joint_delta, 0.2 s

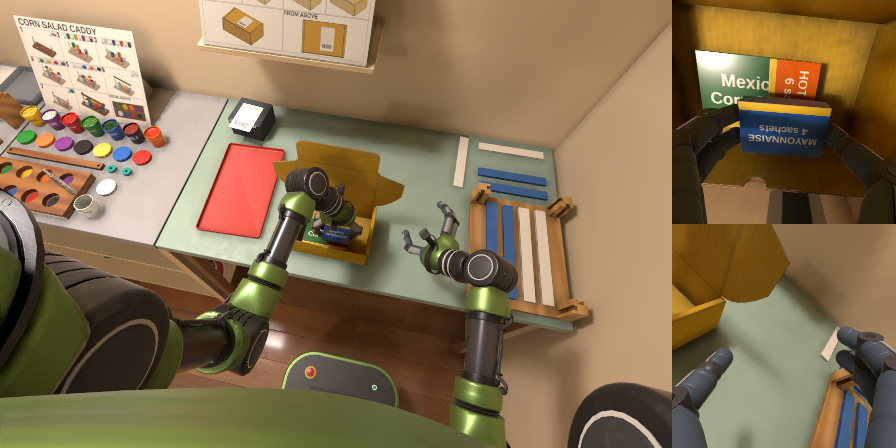R joints 2 -16 117 40 -78 13, 515 -124 166, 87 27 -42, 48 -65 59, 95, tips 0 -56 146, 12 55 147, -12 56 147. L joints -8 4 95 38 -91 101, 487 96 67, 2 2 -100, -1 -100 -2, 70, tips 0 43 145, 12 -44 146, -12 -44 147. Torso joints 755. Base. Camera 95 13 891, 45 10 -89, 21 -98 0

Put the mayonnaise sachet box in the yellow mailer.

R500500500500500500501t500500500i500500500m500500500 L501498479501519485485t500498500i500502500m500502500 B500500500
